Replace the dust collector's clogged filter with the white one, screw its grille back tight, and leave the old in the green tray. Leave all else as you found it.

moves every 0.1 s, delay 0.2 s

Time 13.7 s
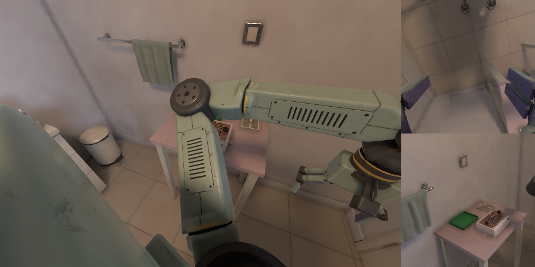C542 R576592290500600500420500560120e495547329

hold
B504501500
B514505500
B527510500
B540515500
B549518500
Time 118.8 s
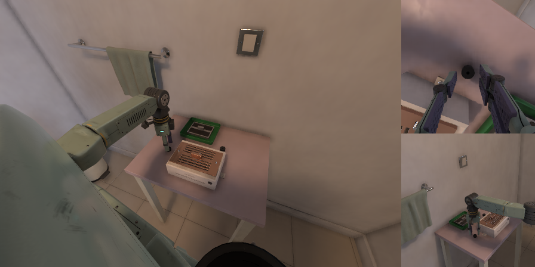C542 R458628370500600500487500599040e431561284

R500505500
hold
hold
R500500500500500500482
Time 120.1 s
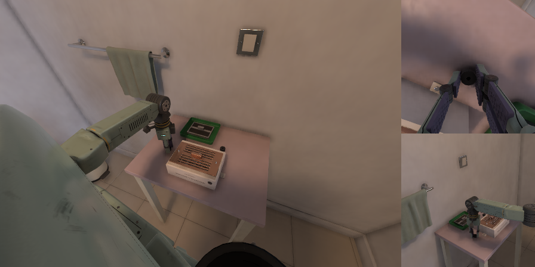C542 R459632370500600500486500599025e430563284

R515458485499485500500
R520463480499484499500
R522474477499486499500
R523482477499487500500
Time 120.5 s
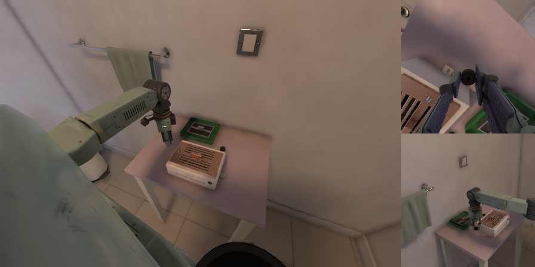C542 R462616366499600501470499595025e431553281

R522491479500490500500
R518499482500493499500
R512504487499495499500e497502496
R506508494e497505499
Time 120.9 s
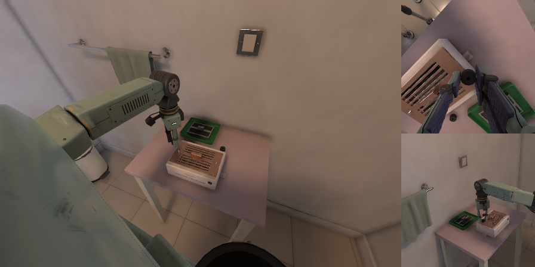C542 R472607357499600501452499588025e432545275

R502508498
R501504499500499500500
hold
R500500500
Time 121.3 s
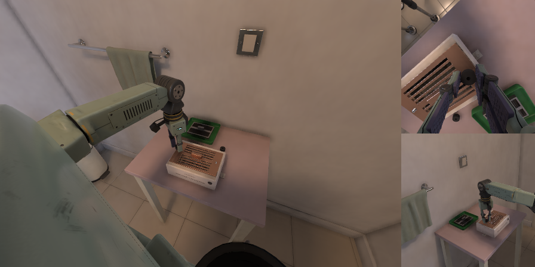C542 R475610353500600500448500586025e431546274

hold
R500501500
R500502500
R500503500
R500504500
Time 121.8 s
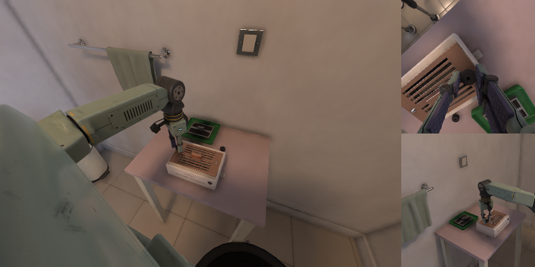C542 R475611353500600500447500585025e431547274

R500504500
R500504500
R500504500
R500504500
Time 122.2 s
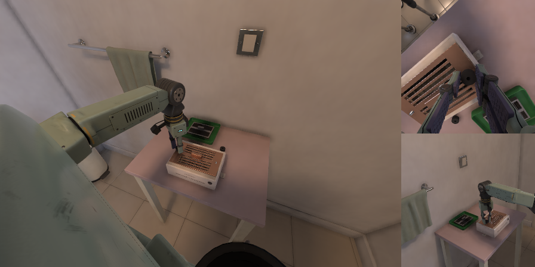C542 R475612353500600500447500585025e431547274

R500503500
hold
hold
R500503500500509499500
R500503500500520499500
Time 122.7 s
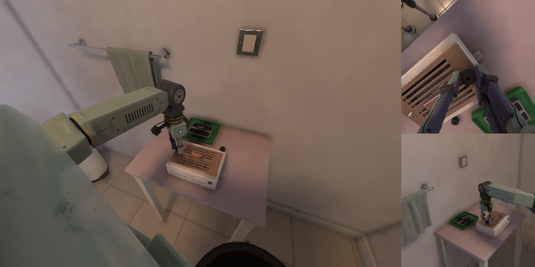C542 R475613353500600500447500585025e431548275

R500503500500537500500
R500503500500551500500
R500502500500558500500
R500502500500558500500
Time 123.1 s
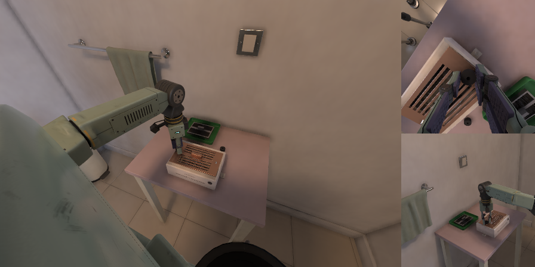C542 R475613353500600500475500597025e430550275

R500502500499558500500e496519504
R500502500499559500500
R500502500500559500500
R500502500500560500500
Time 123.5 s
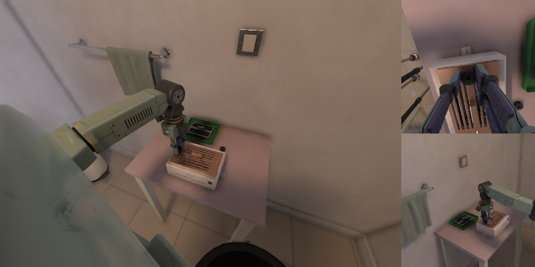C542 R475613353500600500558500581025e428557276

R500502500500558500500
R500502500499559500500
R500502500499559500500
R500502500500560500500
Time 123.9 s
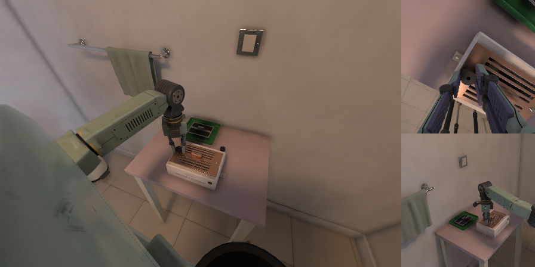C542 R475613353500600500600500497025e427564277

R500502499500560500500e500501500
R500502499500559500500e500495498
R500502499500558500500
R500501499500558501500
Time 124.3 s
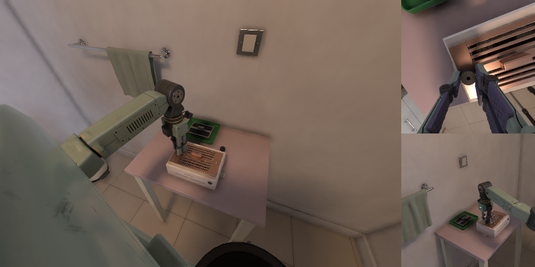C542 R475613353500600500568500427025e427566278

R500501500500560501500e500499500
R499501500500559500500e500495498
R499501500500559500500
R499501500500558501500
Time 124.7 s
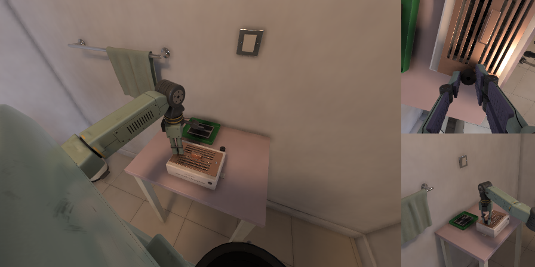C542 R475613353500600500488500401025e427566278

R499501500500559501500e500497499
R499501500500558501500e501492499
R499501500500558501500
R499501500500557501500
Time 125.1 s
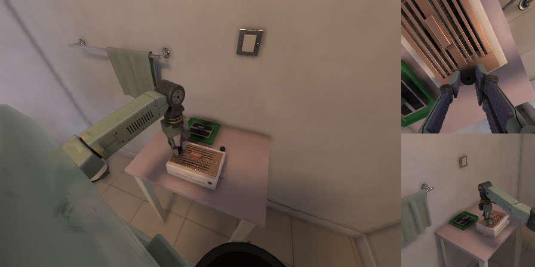C542 R475613353500600500415501447025e427566278

R499501500500543500500
R499501500500529501500
R499501500500514501500
hold
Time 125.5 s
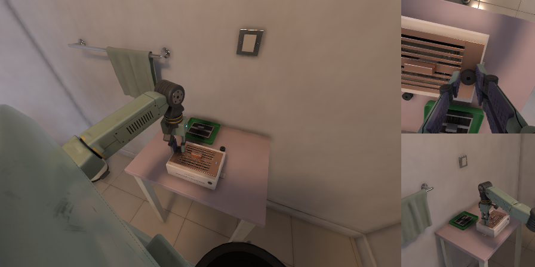C542 R475613353501600500403501523025e427568278

hold
R499501501500491500510
R499501501500480500508
R499501500500463500500
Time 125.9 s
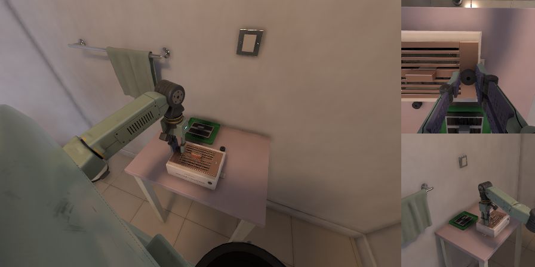C542 R475613353500600500406500535025e427569278

R500500500500448500500
R500499500500441500500
R500499500500441500500
R500500500500441500500
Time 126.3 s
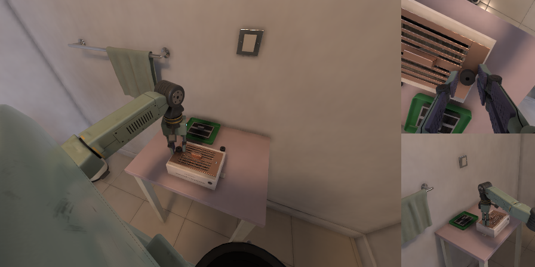C542 R475614353500600500401500484033e427566278

R501500500500440500500
R500500500500441500500
R500499500500440500500e503482496
R500500500500442500500
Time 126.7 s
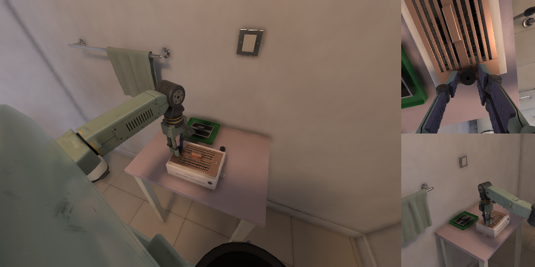C542 R475614353500600500450500413033e428561277

R500500500501440500500
R500500500501440500500
R500499500500442500500
R500500500500440499500e501495499
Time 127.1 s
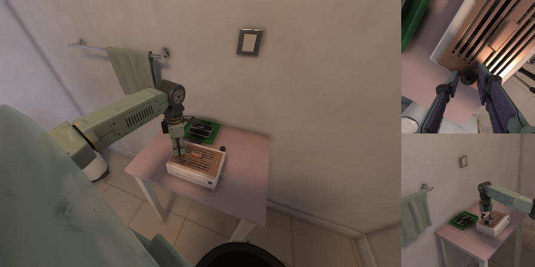C542 R475613353500600500539500408033e429553275

R500500500501441500500e499501499
R500500500500441500500e499501499
R500500500500442500500e499502500
R500500500500440500500
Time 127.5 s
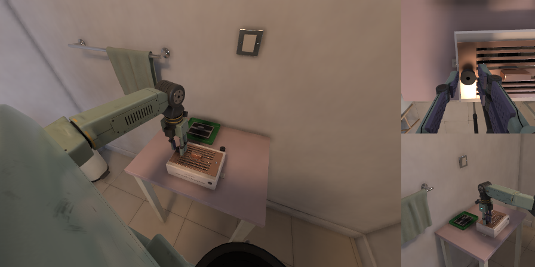C542 R475613353500600500596500473033e430550275

R500500500500442500500e500501500
R500499500500442500500e499503500
R500500500500441500500e500498499
R500500500500440500500e500500500
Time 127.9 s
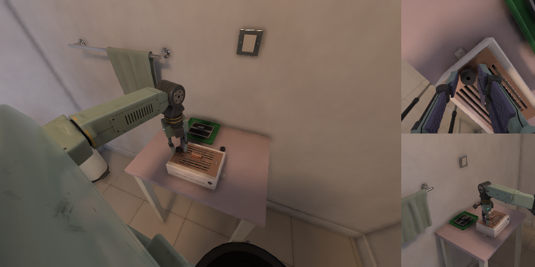C542 R475613353500600500582500557033e430550275

R500500500500441500500
R500500500500441500500e499503500
R500499500500443500500e499502500
R500500500500457500500
